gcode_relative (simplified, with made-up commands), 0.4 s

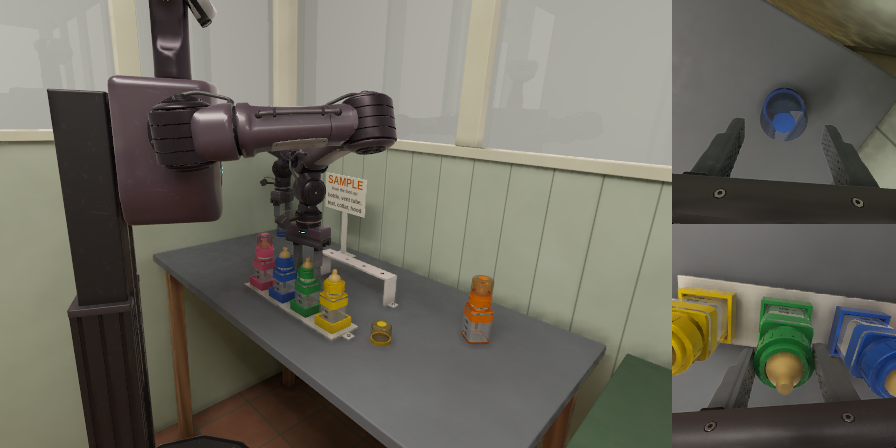R 345 3 122, 0 0 -100, -58 81 0, 49. L 425 679 76, 0 0 -100, 70 72 0, 68. Base. Camera 80 -915 518, 33 90 -27, 94 -33 4

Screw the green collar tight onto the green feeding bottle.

T1 G91 G1 X0.0 Y0.4 Z-0.3 A-0.3 B-0.2 C-7.7 S64.9
T2 G91 G1 X0.1 Y0.3 Z-0.3
